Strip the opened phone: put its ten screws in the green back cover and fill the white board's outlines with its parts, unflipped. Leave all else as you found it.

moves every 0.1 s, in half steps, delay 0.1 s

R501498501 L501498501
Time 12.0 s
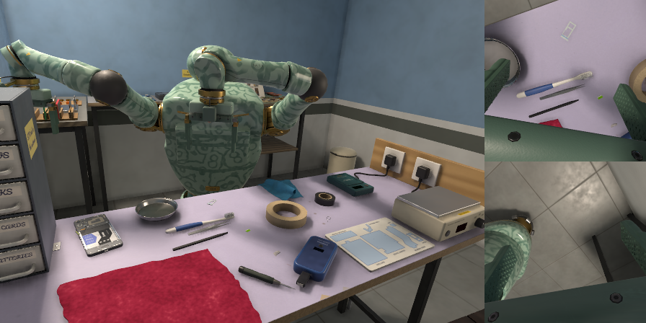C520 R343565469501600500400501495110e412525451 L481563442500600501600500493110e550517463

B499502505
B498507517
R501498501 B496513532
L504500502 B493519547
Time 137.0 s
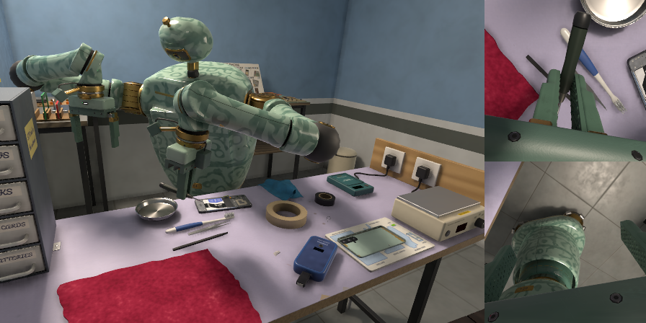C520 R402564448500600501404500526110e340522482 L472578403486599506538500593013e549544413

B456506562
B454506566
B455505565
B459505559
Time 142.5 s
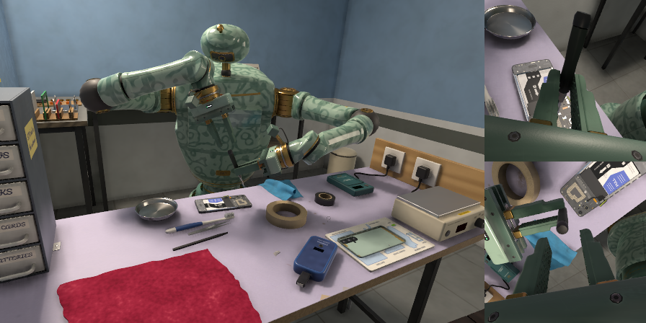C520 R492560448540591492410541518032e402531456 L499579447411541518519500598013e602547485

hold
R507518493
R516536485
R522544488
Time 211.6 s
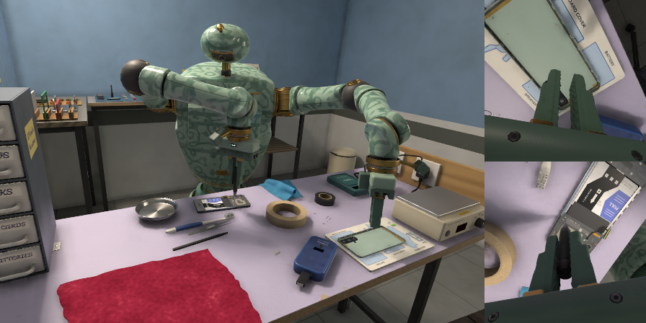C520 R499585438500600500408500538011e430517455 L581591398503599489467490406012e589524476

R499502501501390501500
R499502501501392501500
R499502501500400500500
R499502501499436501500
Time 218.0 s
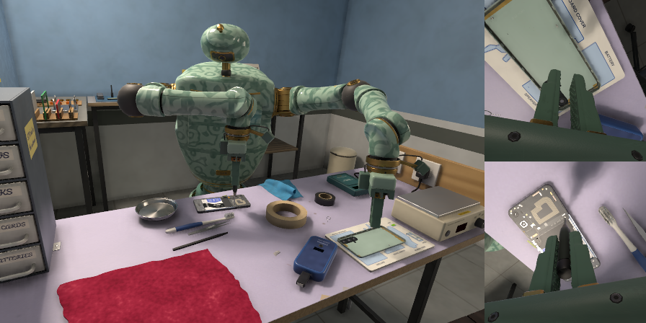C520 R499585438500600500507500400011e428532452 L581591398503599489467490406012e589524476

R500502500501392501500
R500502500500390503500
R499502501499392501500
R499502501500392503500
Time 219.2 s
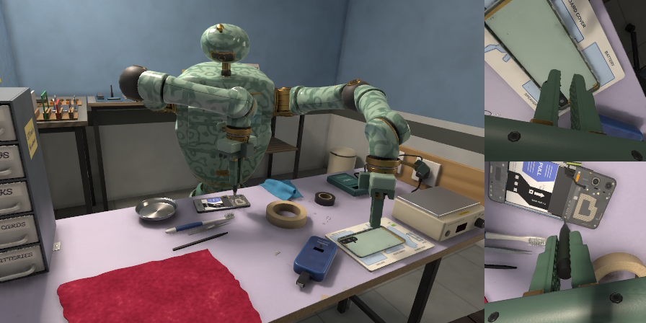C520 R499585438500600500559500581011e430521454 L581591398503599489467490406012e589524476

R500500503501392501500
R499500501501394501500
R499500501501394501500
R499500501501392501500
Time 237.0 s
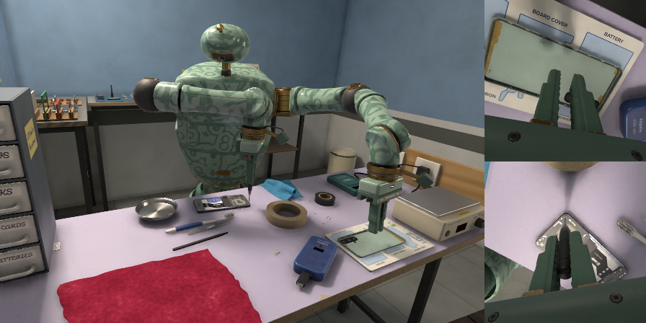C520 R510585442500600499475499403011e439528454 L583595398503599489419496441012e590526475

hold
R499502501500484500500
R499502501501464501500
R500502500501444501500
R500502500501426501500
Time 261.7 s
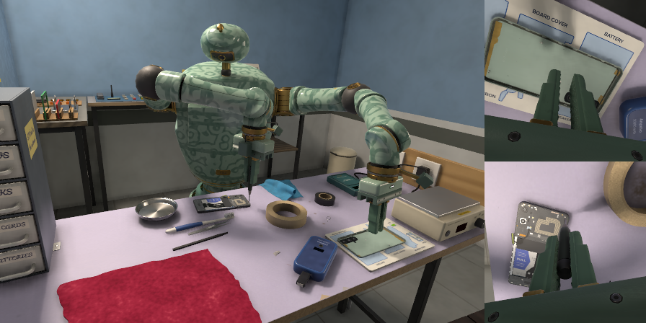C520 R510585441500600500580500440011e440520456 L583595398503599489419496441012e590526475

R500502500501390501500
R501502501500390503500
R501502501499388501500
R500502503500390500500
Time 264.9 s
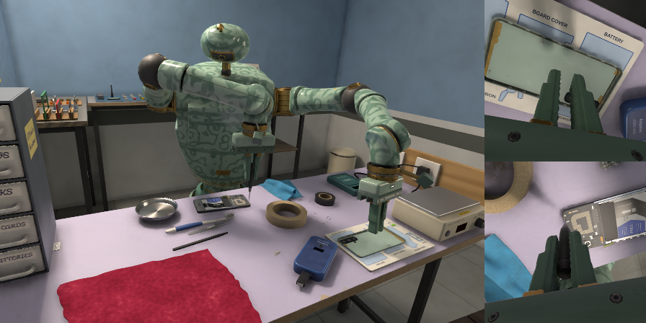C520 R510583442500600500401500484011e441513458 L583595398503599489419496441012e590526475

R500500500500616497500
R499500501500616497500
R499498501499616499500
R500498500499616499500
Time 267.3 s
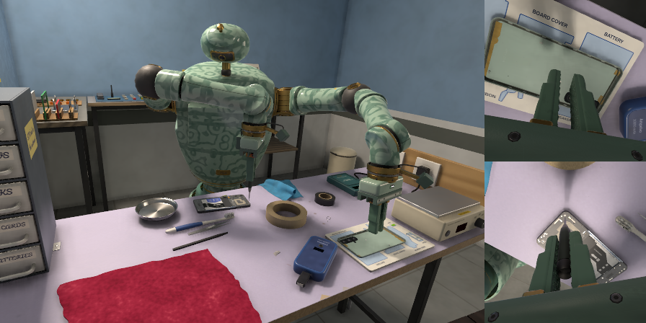C520 R510583442500600500468500405011e440520456 L583595398503599489419496441012e590526475

hold
hold
R501504501497500500500
R501508501
R500510503500500500500
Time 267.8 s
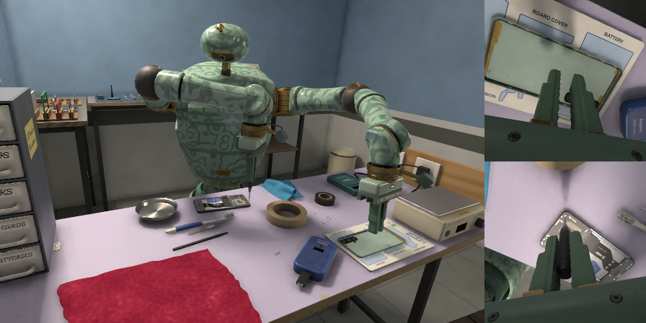C520 R510583442500600500464500407011e440521456 L583595398503599489419496441012e590526475

R499506501
R499502501
hold
hold
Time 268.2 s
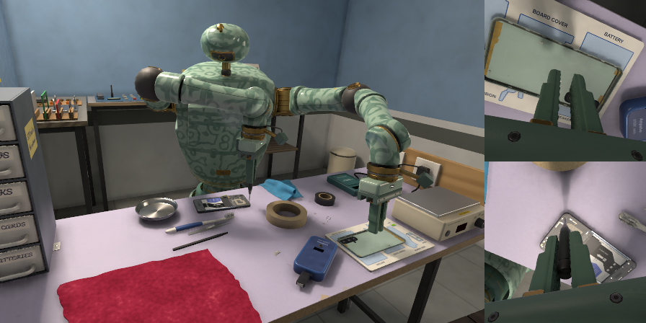C520 R510585442500600500464500407011e440521455 L583595398503599489419496441012e590526475

hold
R500498500
R499496501
R499496501
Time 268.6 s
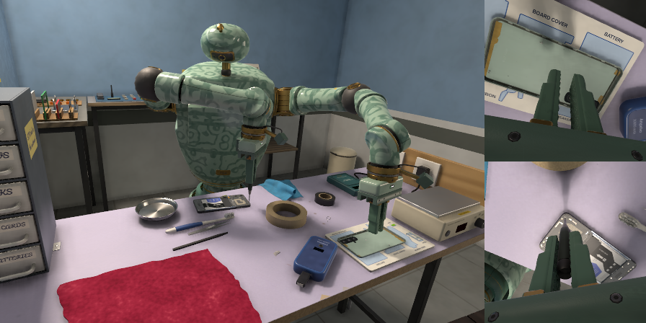C520 R510585442500600500464500407011e440521455 L583595398503599489419496441012e590526475

hold
R500500500
R500504500
hold
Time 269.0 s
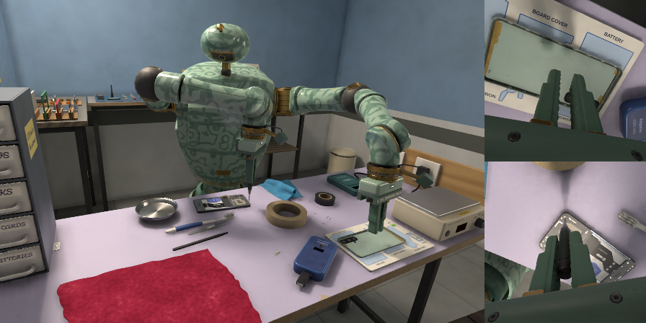C520 R510585442500600500464500407011e440521455 L583595398503599489419496441012e590526475

R500502503
hold
hold
R500500503
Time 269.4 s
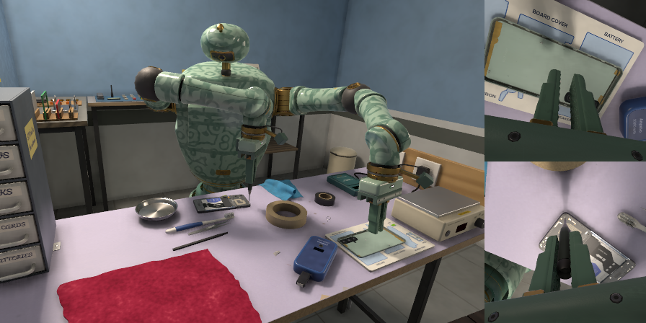C520 R510585442500600499464499407011e440521455 L583595398503599489419496441012e590526475

R500496503
hold
R499498501
R499502501
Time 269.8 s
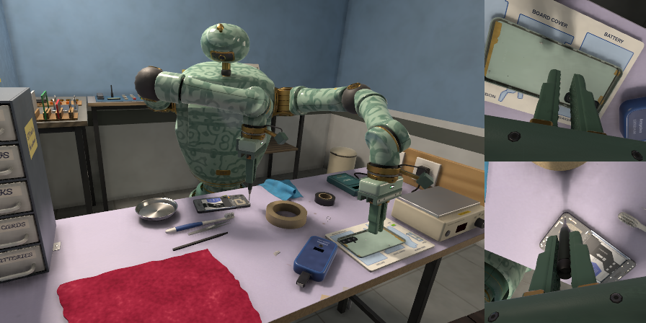C520 R510584442500600500464500407011e440521455 L583595398503599489419496441012e590526475

R500504500
hold
hold
hold
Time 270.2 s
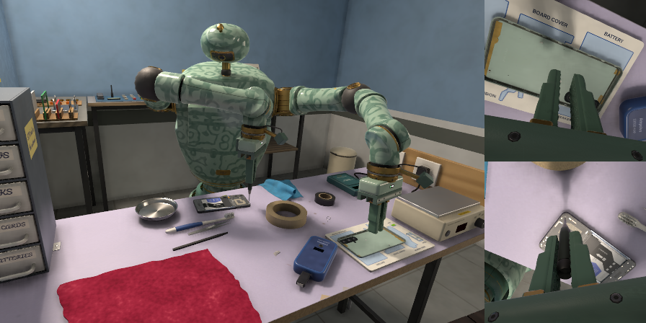C520 R510585442500600500464500407011e440521455 L583595398503599489419496441012e590526475

R500504503500484500500
R500506503500464500500
R500506500500444500500
R500506500501426501500
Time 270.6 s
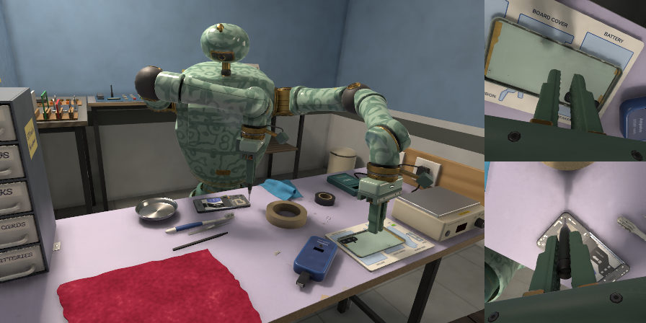C520 R510585442500600499476499403011e440521455 L583595398503599489419496441012e590526475

R500504500501408501500
R500504500501396501500
R500502500501392501500
R500502500500390503500
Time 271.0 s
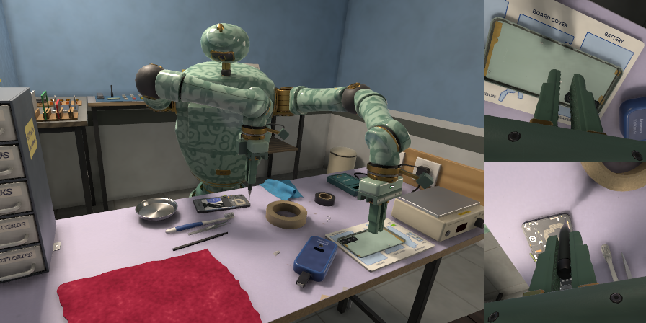C520 R510585442500600500540500409011e440520456 L583595398503599489419496441012e590526475

R500504500499388501500
R500502500500390500500
R500502500501390501500
R500502500500388503500
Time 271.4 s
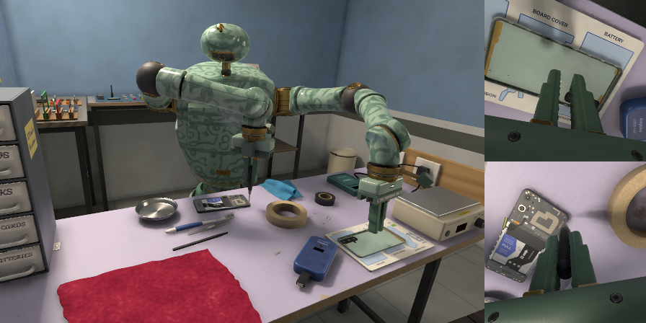C520 R510585442500600500595500468011e440518456 L583595398503599489419496441012e590526475

R501502501500390503500
R500502500501390501500
R500502500501390501500
R499502501500390500500
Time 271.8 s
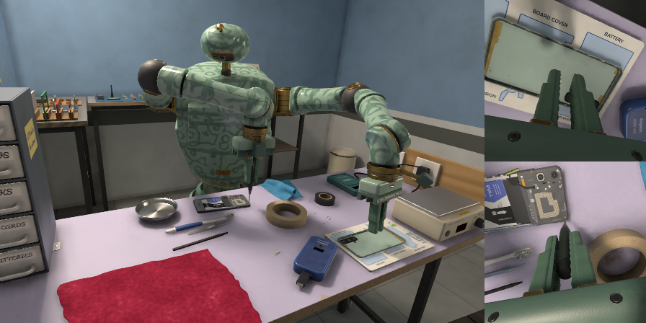C520 R510585442500600500588500548011e441517457 L583595398503599489419496441012e590526475

R500502503499390501500
R500502500500390503500
R500502500500390503500
R499502501501388501500
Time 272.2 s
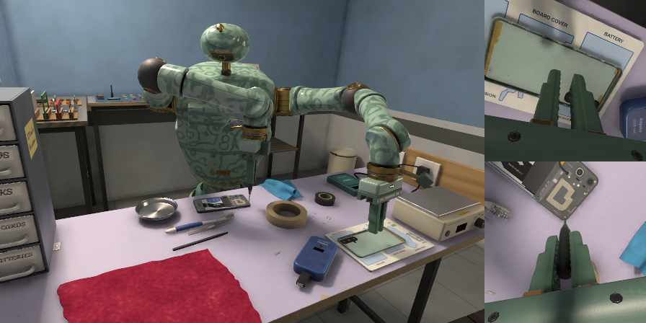C520 R510585442500600500524500597011e442516457 L583595398503599489419496441012e590526475

R499502501501390501500
R499502501501390501500
R499502501501390501500
R499502501501390501500
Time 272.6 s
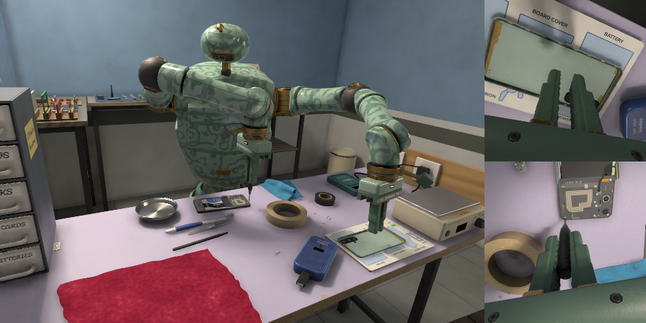C520 R510585442500600500444500583011e442515458 L583595398503599489419496441012e590526475

R499502501501390501500
R499502501499388501500
R499502501499390501500
R500502500501390501500
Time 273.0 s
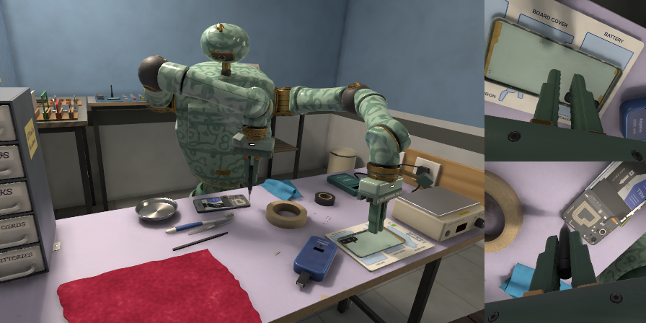C520 R510585442500600500401500515011e441514458 L583595398503599489419496441012e590526475

R500502500501390501500
R500502500501398501500
R500502500500436500500
R500502500500476500500
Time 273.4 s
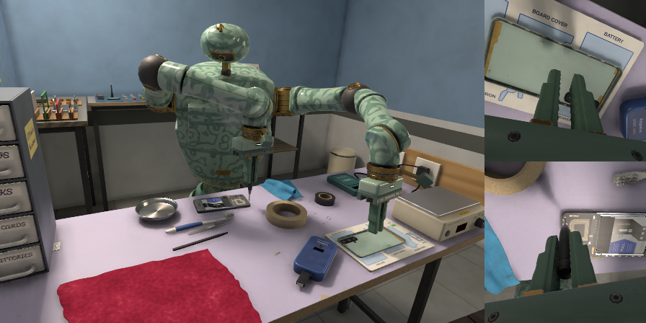C520 R510585442500600500421500439011e442514458 L583595398503599489419496441012e590526475

hold
hold
R499496501
R500492503500502500500
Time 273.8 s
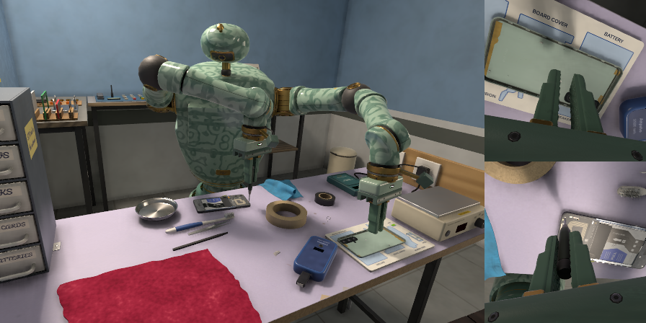C520 R510585442500600500428500431011e442514458 L583595398503599489419496441012e590526475

R500490503500514500500
R500490503499532499500
R500492500499566499500
R500494500499596499500
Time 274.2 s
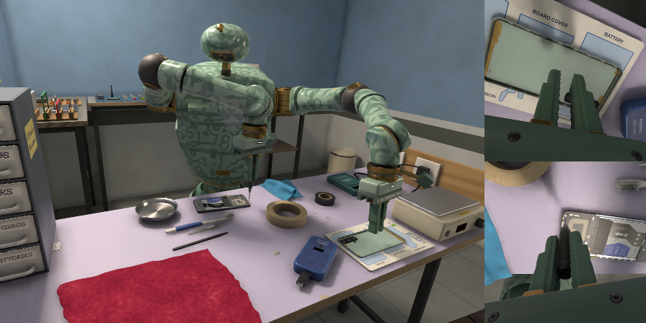C520 R510583442500600500420500440011e441513458 L583595398503599489419496441012e590526475

R501496501499612499500
R501498501499616499500
R501500501499616499500
R500500500499614499500
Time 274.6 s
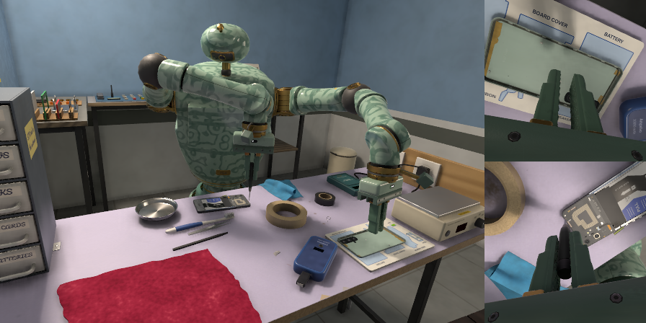C520 R510582442500600500401500516011e442513458 L583595398503599489419496441012e590526475

R499498501499616499500
R499498501500616497500
R500500500500614497500
R500500500499614499500
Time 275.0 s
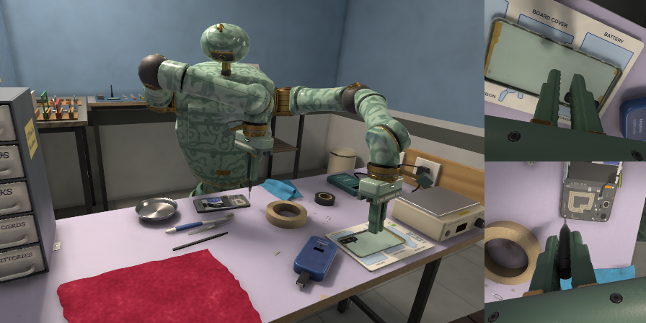C520 R510582442500600500448500586011e441514458 L583595398503599489419496441012e590526475

R501498501499616499500
R499498501499616499500
R497498500499616499500
R500498500499616499500
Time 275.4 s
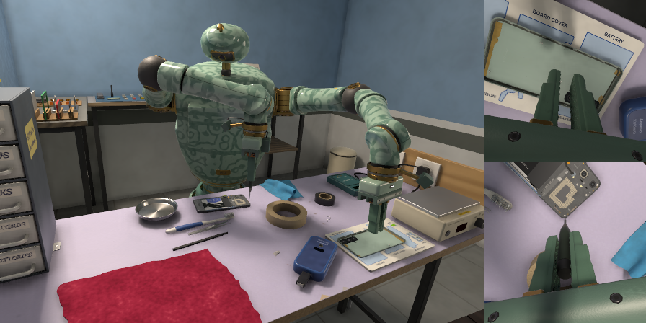C520 R510583442500600500532500595011e441514458 L583595398503599489419496441012e590526475

R501500501499614499500
R500500503499614499500
R499498501499616499500
R499498501499616499500
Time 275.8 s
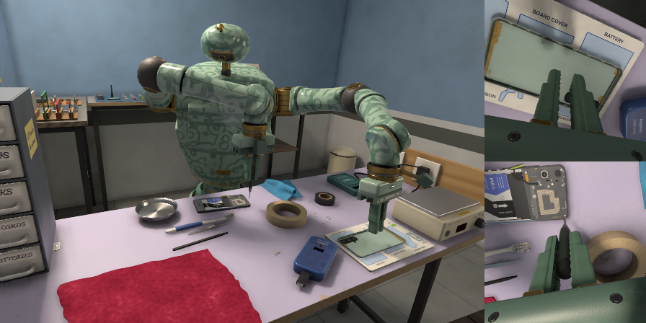C520 R510583442500600500593500536011e441515457 L583595398503599489419496441012e590526475

R499500501499614499500
R499500501499616499500
R499498501500616497500
R499498501500606497500
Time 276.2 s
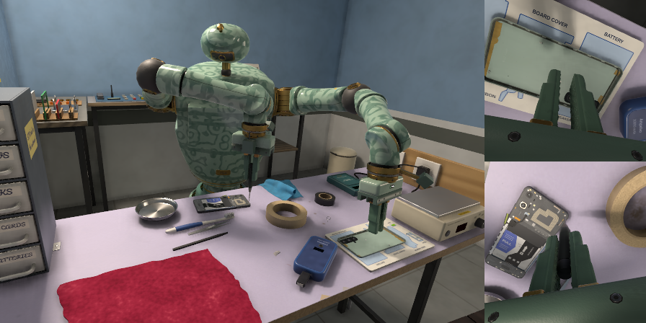C520 R510583442500600499587500451011e440516457 L583595398503599489419496441012e590526475

R499498501500566500500
R500500503500524500500
R500500503500504500500
hold
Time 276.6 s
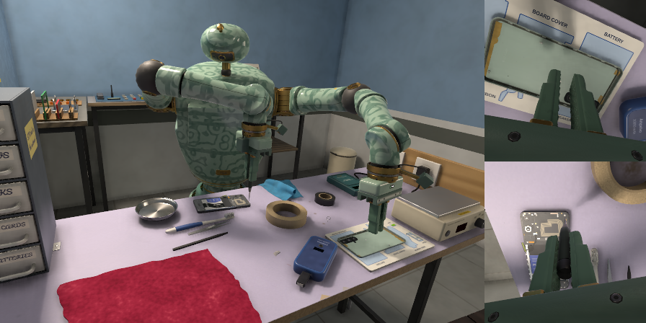C520 R510583442500600500552500414011e440517457 L583595398503599489419496441012e590526475

hold
R500504500
R499508501
R500508503
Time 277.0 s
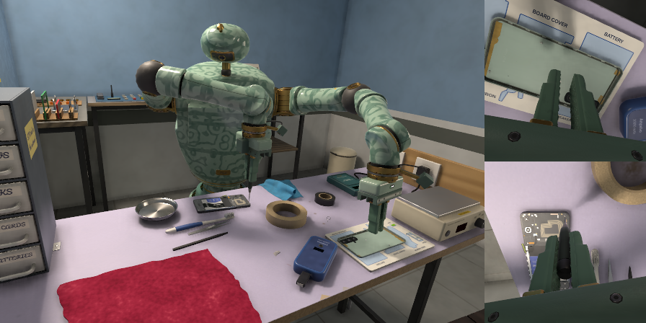C520 R510584442500600500552500414011e440518457 L583595398503599489419496441012e590526475

R500506503
hold
R500502500
hold
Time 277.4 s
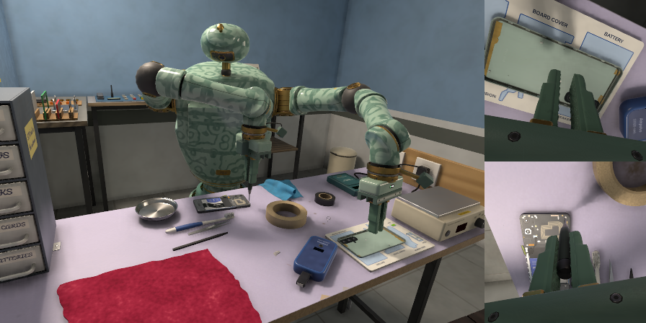C520 R510585442500600500552500414011e440518456 L583595398503599489419496441012e590526475

hold
R500498500
R500496500
hold
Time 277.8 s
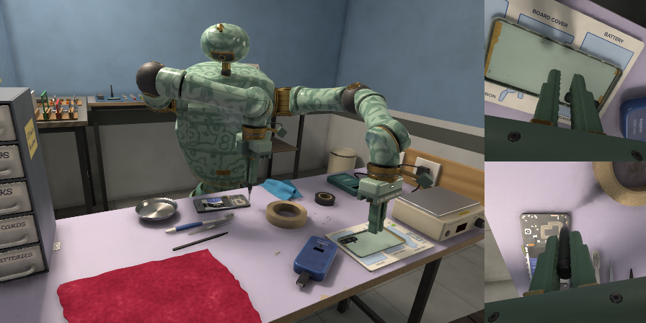C520 R510585442500600500552500414011e440518456 L583595398503599489419496441012e590526475

hold
R499500501
R499504501
hold
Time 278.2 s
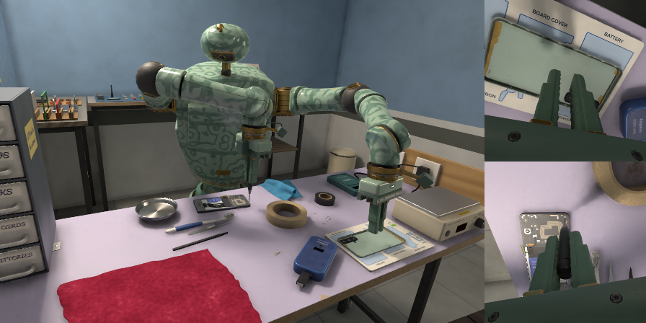C520 R510585442500600500552500414011e440518456 L583595398503599489419496441012e590526475

hold
R500502500500484500500
R500502500501464501500
R501502501501444501500
